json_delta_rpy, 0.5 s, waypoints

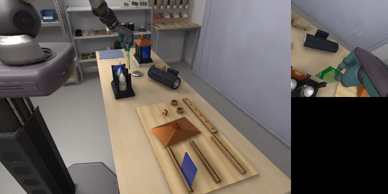R 338 412 295, 3 0 -100, 98 17 3, 0, tips 15 39 124, 16 54 126, 6 45 64, -10 42 57, -22 41 52. Base. Camera 367 -487 578, 7 82 -56, 100 -8 1

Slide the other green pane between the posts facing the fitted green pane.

{"arm": {"position": {"x": -4.1, "y": 10.5, "z": -22.8}, "rotation": {"roll": 0.3, "pitch": -0.1, "yaw": 0.0}, "thumb": {"thumb_x": 0.5, "thumb_y": 7.1, "thumb_z": -2.7}, "index": {"index_x": 1.1, "index_y": -7.0, "index_z": -2.5}, "middle": {"middle_x": 0.0, "middle_y": 0.0, "middle_z": -0.1}, "ring": {"ring_x": -0.2, "ring_y": -0.7, "ring_z": 0.5}, "little": {"little_x": 0.3, "little_y": 0.0, "little_z": 0.0}}, "base": {"forward": -0.1, "left": 0.0, "turn_left": 0.0}}
